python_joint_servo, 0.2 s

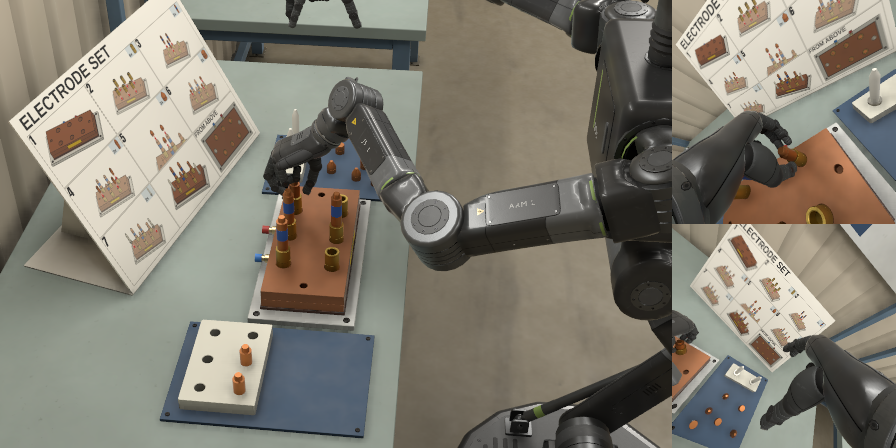R joints 87 48 -53 92 -116 95 -146, 550 -290 321, 0 0 -100, 100 0 0, 96, tips 15 -12 123, 24 105 124, 6 106 125, -10 40 66, -22 39 59. L joints 69 0 -68 71 28 -83 62, 581 -74 100, 2 -1 -100, -100 1 -2, 26, tips 15 -26 125, 24 -67 125, 6 -67 125, -10 -40 61, -21 -39 55. Torso joints 330. Base. Camera 359 1396 1192, 8 -78 -62, -99 -10 0
right.servo_j([1.511, 0.845, -0.921, 1.613, -2.023, 1.650, -2.547])
right.gripper.move(0.096)
right.move_thumb(0.015, -0.012, 0.123)
right.move_index(0.024, 0.105, 0.124)
right.move_middle(0.006, 0.106, 0.125)
right.move_ring(-0.010, 0.040, 0.066)
right.move_little(-0.022, 0.039, 0.059)
left.servo_j([1.212, 0.005, -1.195, 1.242, 0.497, -1.448, 1.087])
left.gripper.move(0.026)
left.move_thumb(0.015, -0.026, 0.125)
left.move_index(0.024, -0.067, 0.125)
left.move_middle(0.006, -0.067, 0.125)
left.move_ring(-0.010, -0.040, 0.061)
left.move_little(-0.021, -0.039, 0.055)
torso.move(0.330)
base.move(0.000, 0.000, 0.000)

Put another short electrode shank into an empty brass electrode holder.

right.move_index(0.024, 0.106, 0.124)
right.move_middle(0.005, 0.106, 0.125)
right.move_ring(-0.010, 0.040, 0.067)
right.move_little(-0.021, 0.039, 0.060)
left.servo_j([1.229, 0.003, -1.182, 1.250, 0.508, -1.469, 1.080])
left.move_index(0.024, -0.068, 0.125)
left.move_ring(-0.010, -0.041, 0.064)
left.move_little(-0.021, -0.039, 0.056)
